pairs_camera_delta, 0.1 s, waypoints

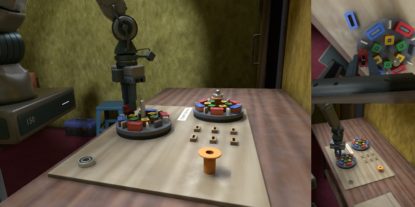R -79 5 685, 4 97 25, 67 15 -73, 20. Camera 1042, -5 -97 -25

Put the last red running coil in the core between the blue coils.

position x=+0 y=+3 z=+1 rotation rx=+0.0 ry=+0.2 rz=+0.0 grip=-20
